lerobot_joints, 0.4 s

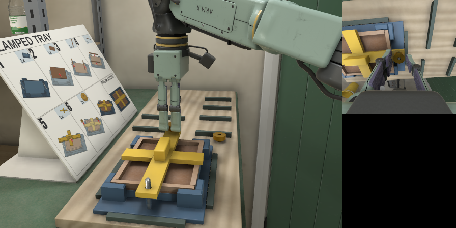R joints -30 106 78 93 73 100 140, 713 -169 91, 1 0 -100, -44 -90 0, 35. Torso joints 586. Base. Camera 839 457 326, -18 -93 -33, -98 20 -2
{"j1.pos": -29.8, "j2.pos": 106.0, "j3.pos": 78.0, "j4.pos": 93.3, "j5.pos": 73.4, "j6.pos": 100.4, "j7.pos": 139.6, "grip.pos": 30, "t1.pos": 585.9, "forward.pos": 0.0, "left.pos": 0.0, "turn_left.pos": 0.0}

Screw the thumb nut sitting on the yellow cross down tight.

{"j1.pos": -30.7, "j2.pos": 110.7, "j3.pos": 82.3, "j4.pos": 93.2, "j5.pos": 69.0, "j6.pos": 95.9, "j7.pos": 85.4, "grip.pos": 30, "t1.pos": 585.9, "forward.pos": -0.2, "left.pos": 0.0, "turn_left.pos": 0.0}
